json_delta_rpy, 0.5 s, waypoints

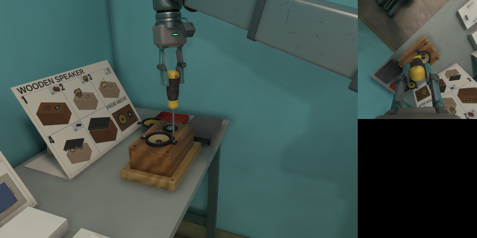R 703 -330 290, -6 5 -100, 61 79 0, 32. Base. Camera 438 286 466, 34 -85 -40, -93 -37 -1

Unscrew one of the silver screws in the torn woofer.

{"arm": {"position": {"x": -0.2, "y": -0.3, "z": 4.4}, "rotation": {"roll": 0.0, "pitch": 0.1, "yaw": -32.2}, "grip": 0.24}, "base": {"forward": 0.0, "left": 0.6, "turn_left": 0.0}}
